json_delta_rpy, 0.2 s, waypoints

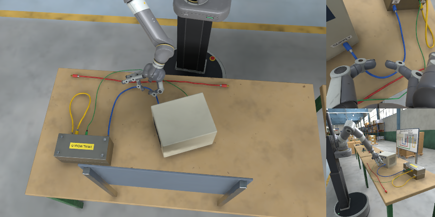R 554 -178 974, 48 -30 -82, -24 -95 21, 22, tips 0 -24 158, 30 125 157, 0 21 161, -30 125 157. Base. Camera 1247 93 2408, -39 -10 -91, -19 98 -3

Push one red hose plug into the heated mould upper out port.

{"arm": {"position": {"x": -4.1, "y": -49.3, "z": 4.2}, "rotation": {"roll": -2.0, "pitch": 0.0, "yaw": -9.1}, "thumb": {"thumb_x": 0.0, "thumb_y": 0.6, "thumb_z": 0.3}, "index": {"index_x": 0.0, "index_y": 0.1, "index_z": -0.1}, "middle": {"middle_x": 0.0, "middle_y": 0.1, "middle_z": -0.1}, "ring": {"ring_x": 0.0, "ring_y": -0.3, "ring_z": 0.3}}}
